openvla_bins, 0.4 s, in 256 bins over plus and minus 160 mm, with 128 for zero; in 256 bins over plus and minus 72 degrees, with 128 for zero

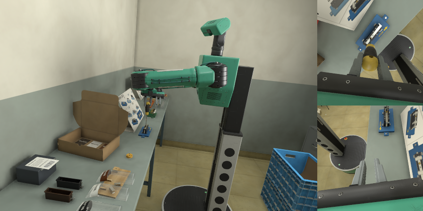R -4 -18 1773, -1 84 -54, -99 -7 -8, 19. L -83 -6 1449, -11 96 27, 93 0 37, 31. Base. Camera 623, 9 -96 -27

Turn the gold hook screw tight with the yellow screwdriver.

128 128 128 128 128 128 44 126 128 129 119 215 152 50 128 128 128
